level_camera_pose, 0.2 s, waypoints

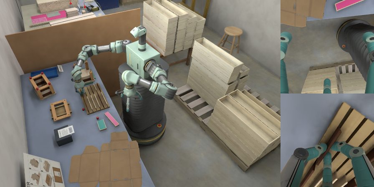R -548 1404 1380, 0 100 0, 91 0 42, 11, tips 0 -9 148, 13 8 148, -14 8 148. L -71 1125 1019, 0 100 0, -76 0 65, 142, tips 0 82 147, 71 -41 147, -71 -41 147. Base. Camera 1444, 0 72 70, 100 0 0
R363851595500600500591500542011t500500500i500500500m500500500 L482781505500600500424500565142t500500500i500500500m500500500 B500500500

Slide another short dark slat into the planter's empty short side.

R363851595500600500591500542000t500507496i493493495m508492495
